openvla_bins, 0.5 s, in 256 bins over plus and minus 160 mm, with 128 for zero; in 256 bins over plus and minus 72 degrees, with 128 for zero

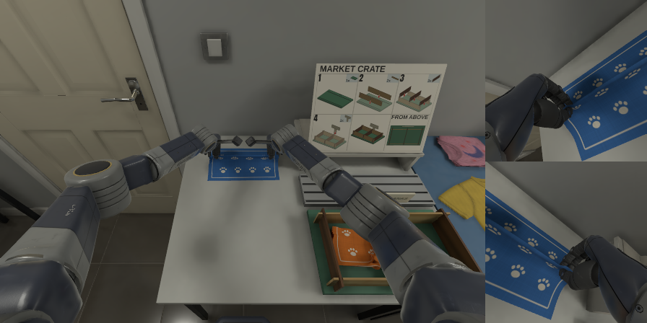R 110 -20 896, 0 64 77, -1 -77 64, 0, tips 16 44 123, 20 58 126, 4 55 124, -12 51 122, -28 53 109. L -102 -21 896, 0 64 77, 0 77 -64, 0, tips 15 -45 122, 20 -57 125, 4 -54 125, -12 -50 121, -28 -52 109. Base. Head 0 50. Camera 728, 0 -64 -77

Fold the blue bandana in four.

128 117 102 128 128 128 0 128 128 128 128 128 128 128 128 128 128 128 128 128 128 128 128 117 102 128 128 128 0 128 128 128 128 128 128 128 128 128 128 128 128 128 128 128 128 128 128 128 128
